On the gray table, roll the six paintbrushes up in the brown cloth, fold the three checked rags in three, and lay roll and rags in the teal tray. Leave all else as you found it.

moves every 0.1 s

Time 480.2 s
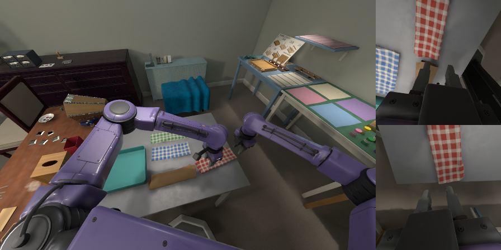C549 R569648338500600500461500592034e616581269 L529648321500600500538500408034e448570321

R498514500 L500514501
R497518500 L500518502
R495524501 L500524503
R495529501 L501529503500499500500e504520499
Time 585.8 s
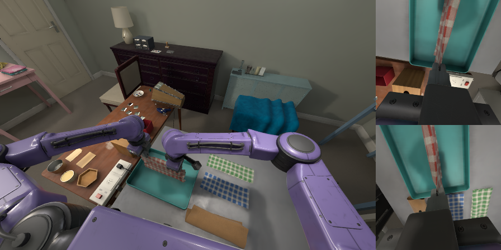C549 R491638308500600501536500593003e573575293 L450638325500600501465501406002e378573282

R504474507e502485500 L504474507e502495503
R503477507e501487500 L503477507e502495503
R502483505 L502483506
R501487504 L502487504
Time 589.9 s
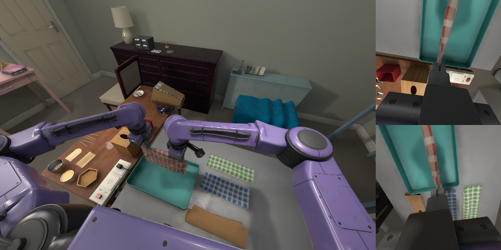C549 R493629314500600500536500593003e575569293 L452629330500600500465500406002e381570287

R508501520e502506500 L507501518
R508501520e502507500 L506501519500499500500
R508502518 L506501517e509502513
R506501515 L505500514
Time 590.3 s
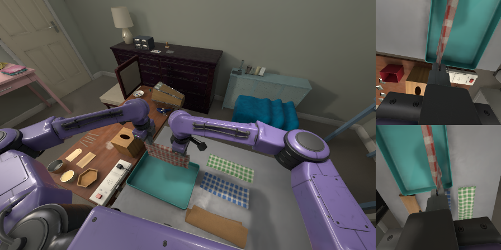C549 R496630321500600500535500594003e575572293 L454630337500600500465500406002e384570292

R505501512 L504500510
R503500509 L503500508
hold
L501500502
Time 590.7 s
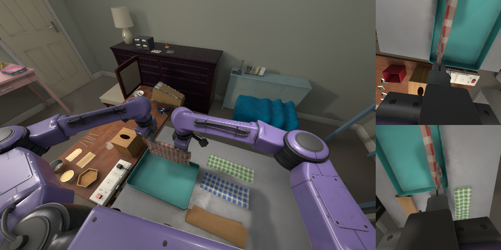C549 R497630325500600500535500594003e575572293 L455630341500600500466500406002e386570294

hold
R500500500
hold
R500500500499500500500
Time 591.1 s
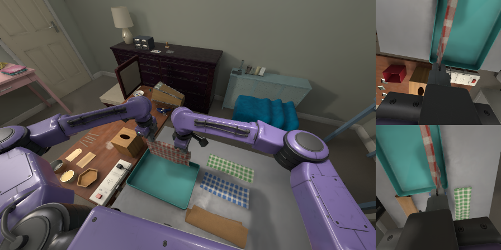C549 R497630325500600500535500594003e575572293 L456630341500600500466500406002e386570294

hold
hold
hold
hold
R501503500 L500503500
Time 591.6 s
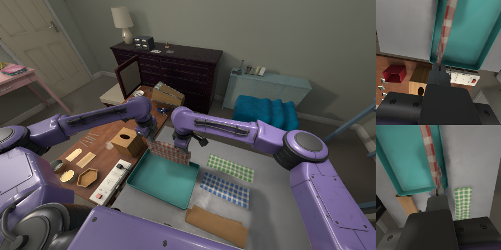C549 R497630325500600499535501594003e575572293 L456630341500600500466500406002e386570294

R500506499 L500506499
R500510498500500499500 L499510498499501499500
R499513496 L499513496
R498516493 L497516493
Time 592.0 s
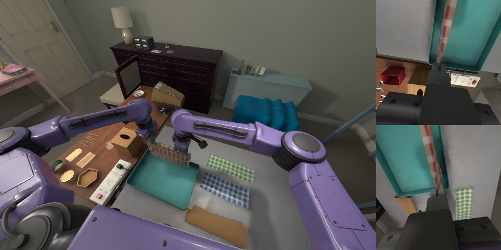C549 R497633324500600499535501594003e575573293 L455633340500600499465500406002e386571294

R496519490e501512499 L496519490
R495519487 L495519486
R494519485 L495519485
R494518484 L494518484
